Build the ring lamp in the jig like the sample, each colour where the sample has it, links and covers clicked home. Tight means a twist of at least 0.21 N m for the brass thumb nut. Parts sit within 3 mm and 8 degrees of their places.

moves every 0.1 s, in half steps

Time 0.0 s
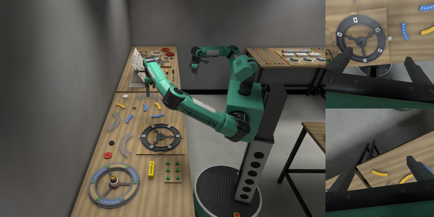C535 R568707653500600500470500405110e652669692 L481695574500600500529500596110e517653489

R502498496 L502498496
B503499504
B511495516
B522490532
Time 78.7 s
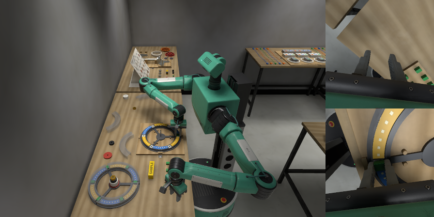C535 R528768543499600499400499501021e470703615 L516747406499600500440500580039e607702393

R501498503500500500516
hold
hold
hold
hold
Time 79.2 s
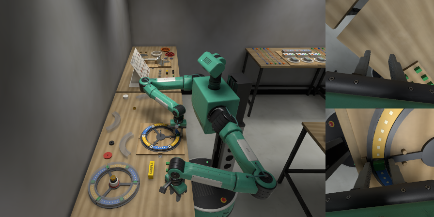C535 R528768543499600499400499501037e470703615 L516747406499600500440500580039e607702393

R503484499
R502458496
R494446475
R483452444
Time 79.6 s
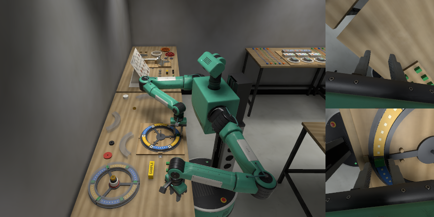C535 R528762541499600499400499501037e470698614 L516747406499600500440500580039e607702393

R476470417
R473486404500502500500
R472496402
R471500404500500500500
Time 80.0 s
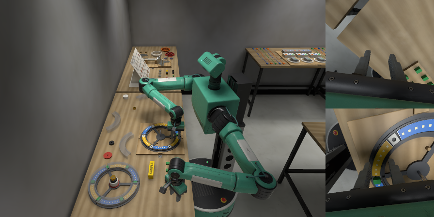C535 R522758523500600500400500502037e471697601 L516747406499600500440500580039e607702393

R471500404
R472500402
R472498402
R472498402
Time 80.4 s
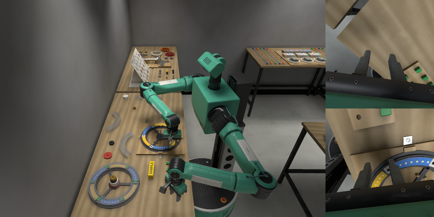C535 R515758502500600500400500502037e475697586 L516747406499600500440500580039e607702393

R470500405
R472504411
R479512429
R487520455
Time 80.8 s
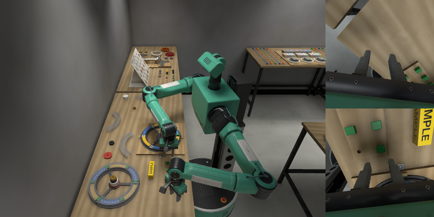C535 R509759484500600500400500502037e480699572 L516747406499600500440500580039e607702393

R494518480
hold
hold
hold
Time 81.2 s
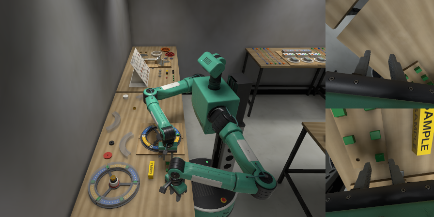C535 R508761481500600500400500502037e481700570 L516747406499600500440500580039e607702393

R501502503
R501518503
R501534503
R501540503
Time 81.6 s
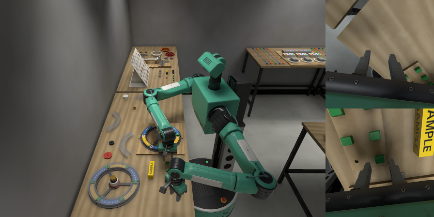C535 R508765481500600500400500502037e481702570 L516747406499600500440500580039e607702393

R501536503499500502500
R503528503
R504518502
R501510503
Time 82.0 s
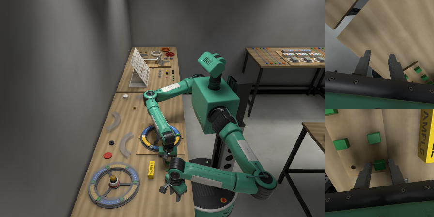C535 R508771481499600500400499502037e481705570 L516747406499600500440500580039e607702393

R501502503
hold
hold
R501498503500500500463
hold
